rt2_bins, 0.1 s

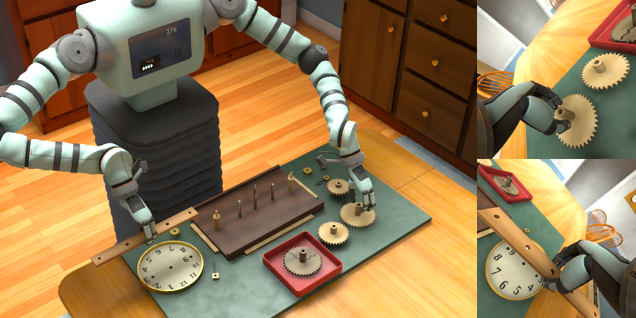R 413 -265 136, 0 0 -100, 100 0 0, 27, tips 13 19 104, 18 59 105, 4 59 105. L 598 286 62, -1 0 -100, -100 0 1, 30, tips 12 -18 105, 20 -60 105, 6 -60 105. Base. Camera 1453 -682 1264, -64 43 -63, 58 81 -3

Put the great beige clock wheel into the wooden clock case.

0 128 128 128 128 128 128 217 128 128 128 128 128 128 128 128 128 128 128 128 128 128 128 162 128 128 128 128 128 128 128 128 128 128 128 128
